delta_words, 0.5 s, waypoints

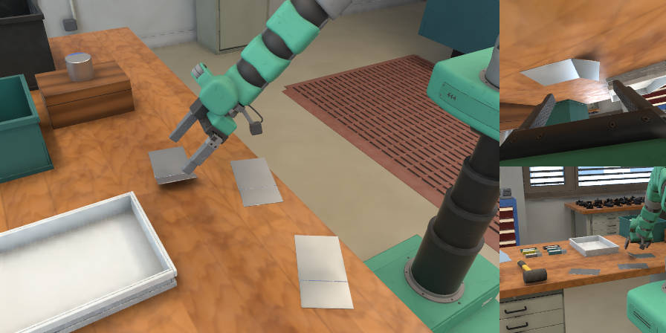R -119 490 686, -66 71 -25, 34 -2 -94, 108. Camera 555, 2 61 79, 100 -4 0

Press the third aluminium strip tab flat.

R left 17 down 6 away 18 tipaway 0
